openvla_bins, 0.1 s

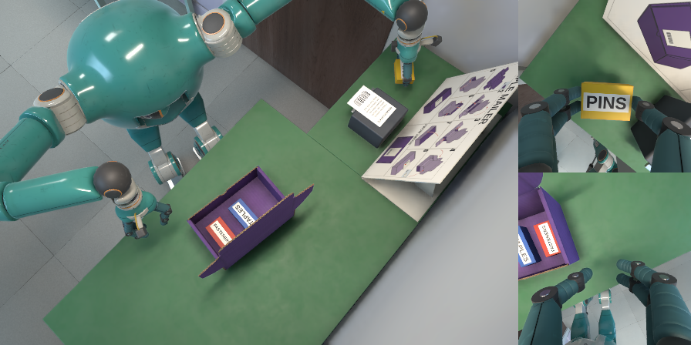R -261 130 1049, 13 49 86, -91 40 -10, 34, tips 0 -26 146, 12 25 146, -12 25 147. L 422 -301 1237, 24 32 92, -4 95 -32, 66, tips 0 44 145, 12 -38 146, -12 -38 146. Base. Camera 1159, -4 -32 -95

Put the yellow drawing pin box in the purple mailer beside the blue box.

128 128 128 128 128 128 69 128 128 128 128 128 128 128 128 128 124 130 123 128 131 133 103 128 128 128 128 128 128 128 128 128 128 128 128
